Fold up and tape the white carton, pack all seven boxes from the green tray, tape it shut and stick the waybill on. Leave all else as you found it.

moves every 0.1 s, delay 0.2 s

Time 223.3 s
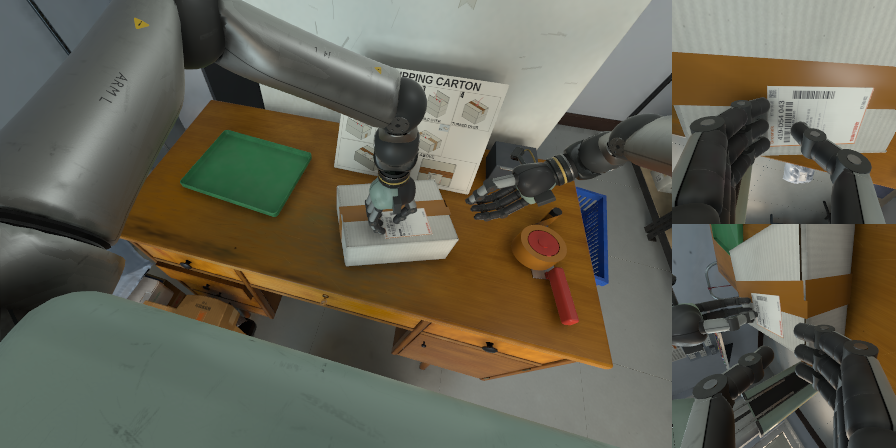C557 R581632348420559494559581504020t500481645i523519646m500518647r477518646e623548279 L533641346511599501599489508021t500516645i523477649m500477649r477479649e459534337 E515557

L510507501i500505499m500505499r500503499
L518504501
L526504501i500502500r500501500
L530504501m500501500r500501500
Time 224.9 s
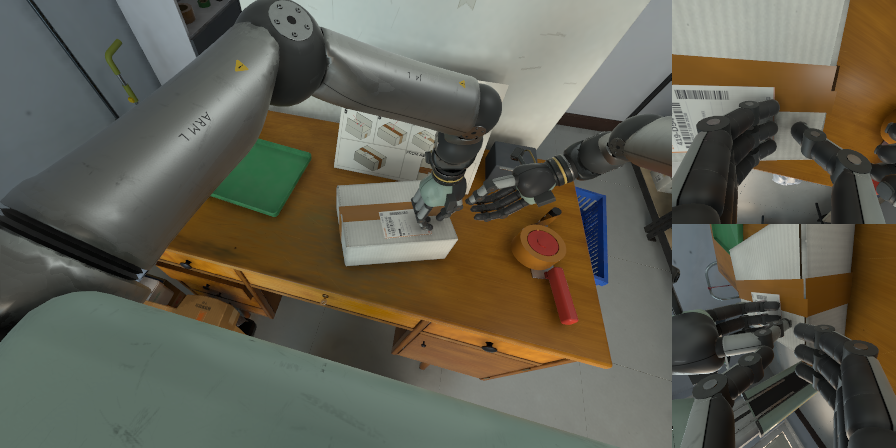C557 R581632347420559494559581504022t500479645i523519646m500519647r477520646e623547278 L559642348510599501599490508013t500516645i523485647m500485647r477486647e485539329 E515557

R508482464t500488500i500512500m500512500r500512500 L496471499t500501500i500499500m500499500r500499500
R509480459t500487500i500512500m500512500r500512500 L486479499t500505500i500496500m500496500r500496500
R508482461t500490500i500509500m500510500r500510500 L474490501t500508500i500492499m500492499r500492499e477489508
R506486470i500506500r500506500 L456494503t500511500i500490500m500490500r500489500e463487512
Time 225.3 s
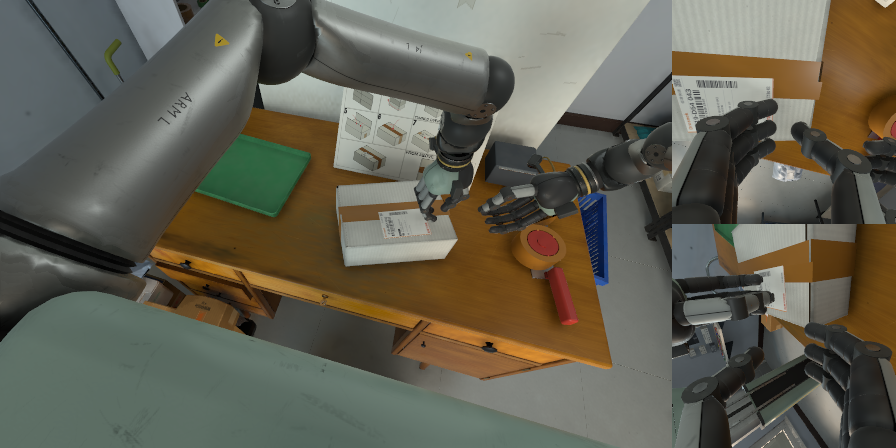C557 R584626336420559494559581504043t500469645i523530647m500530647r477530647e630543269 L558632348511599501599489508014t500516645i523485647m500485647r477485647e483534329 E515557

R504490480 L442493505t500512500i500488500m500488500r500488500e449488514
R501495490 L435491505t500513500i500488500m500488500r500488500
L434490504500500500500t500513500i500488500m500488500r500488500
R499499498 L433490504t500511500i500490500m500490500r500490500
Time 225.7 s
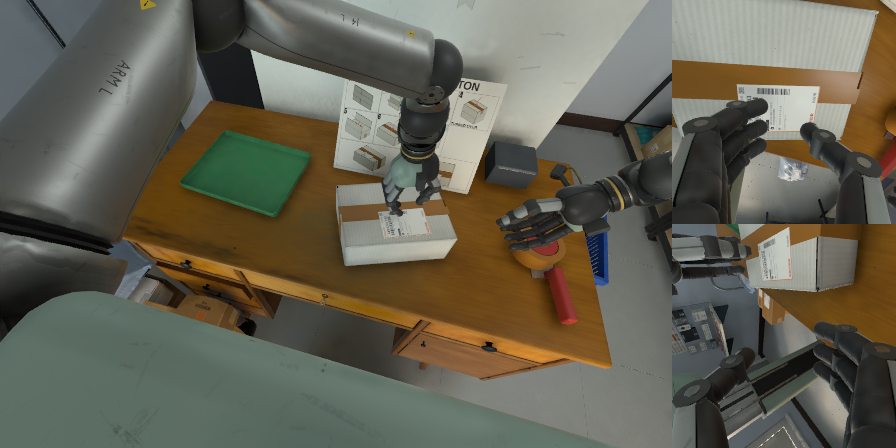C557 R587621324420559494559581504059t500461645i523538647m500538647r477537647e637537256 L534628350511599501599489509039t500529645i523472647m500472647r477472647e459527335 E515557

L434491503
L433491503
L433491504e442492488
L435491504e445492484
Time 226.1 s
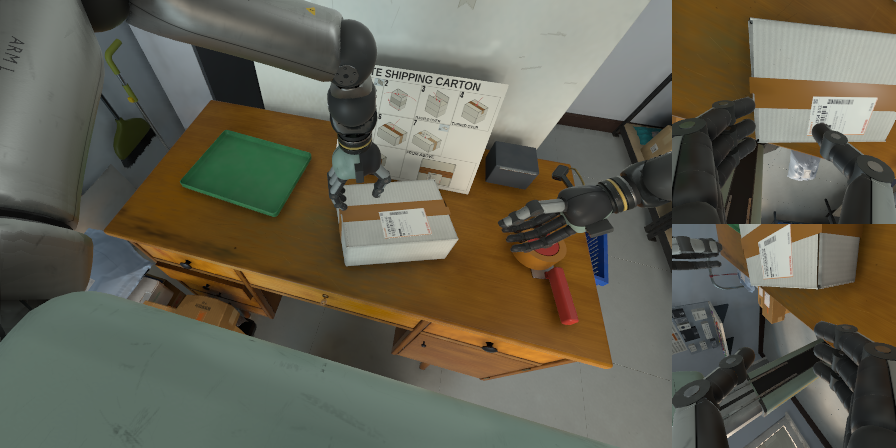C557 R587621324420559494559581504059t500461645i523538647m500538647r477538647e637537255 L510625352511599501599489509057t500538645i523463647m500463647r477463647e438524335 E515557

L439492504
L452494503
L467496501
L484497500
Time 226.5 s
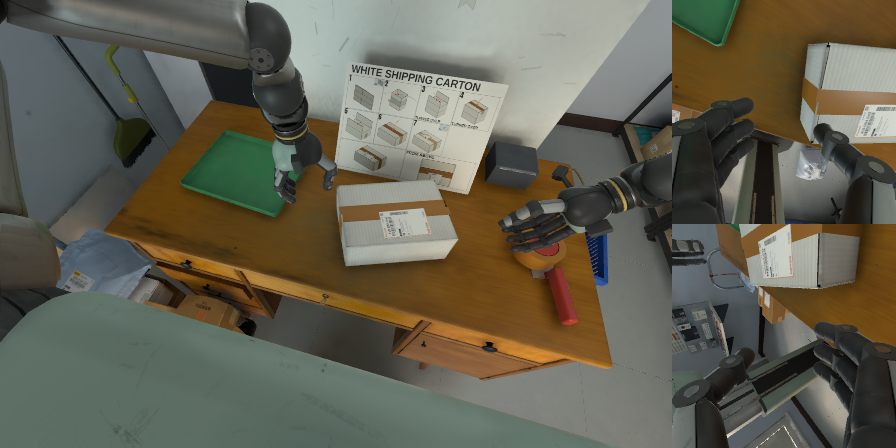C557 R588621324420559494559581504059t500461645i523538647m500538647r477538647e638537256 L481621354511599501599489509059t500539645i523462647m500462647r477462647e410521327 E515557

L495499500
hold
hold
hold
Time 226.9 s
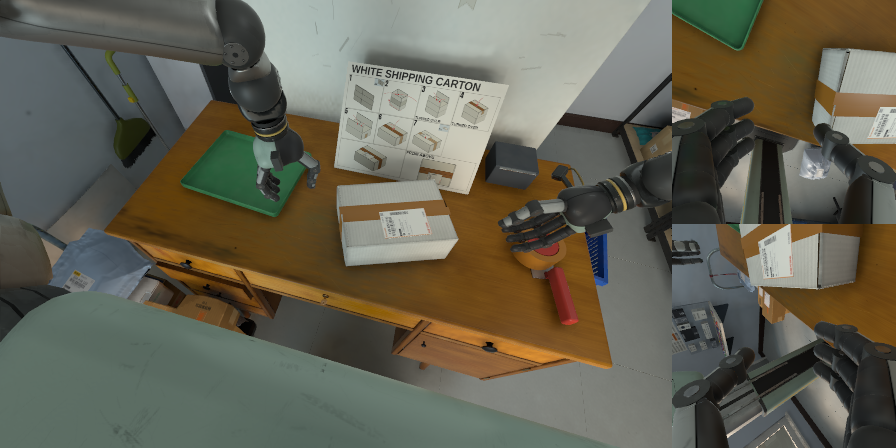C557 R587621324420559494559581504059t500461645i523538647m500538647r477538647e637537256 L477621354511599501599489509059t500539645i523462647m500462647r477462647e406522325 E515557

hold
hold
hold
hold
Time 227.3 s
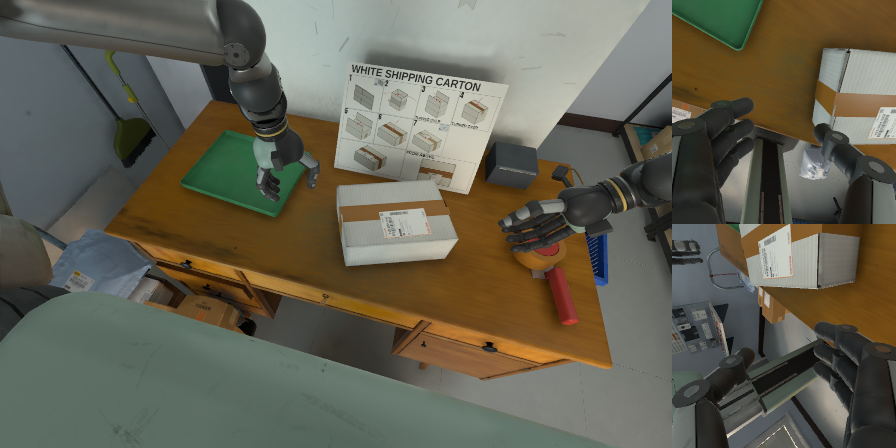C557 R587621324420559494559581504059t500461645i523538647m500538647r477538647e637537256 L477621354511599501599489509059t500539645i523462647m500462647r477462647e406522325 E515557

hold
hold
hold
hold
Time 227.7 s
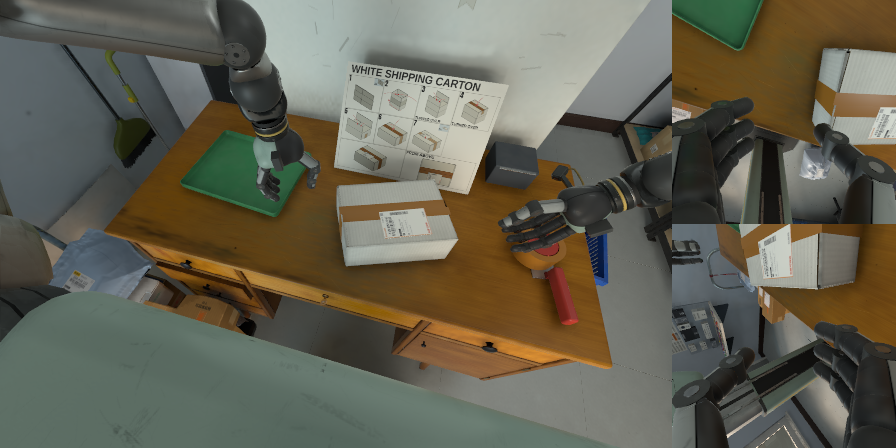C557 R587621324420559494559581504059t500461645i523538647m500538647r477538647e637537256 L477621354511599501599489509059t500539645i523462647m500462647r477462647e406522325 E515557

done
